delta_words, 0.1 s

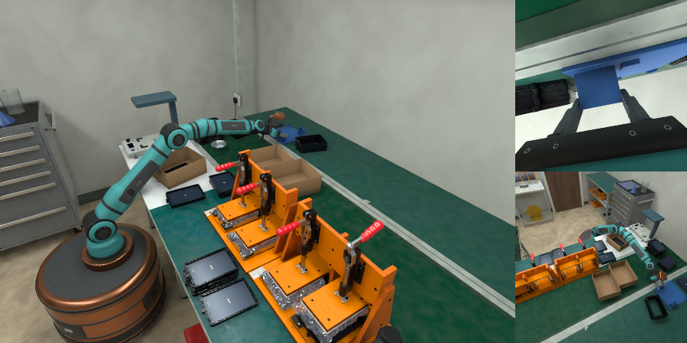R 162 903 1900, 79 42 44, -49 0 87, 66. Base. Camera 967, -1 54 84, 100 1 0

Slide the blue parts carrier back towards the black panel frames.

R right 2 down 6 away 1 tipaway 0 open 19 B500500500
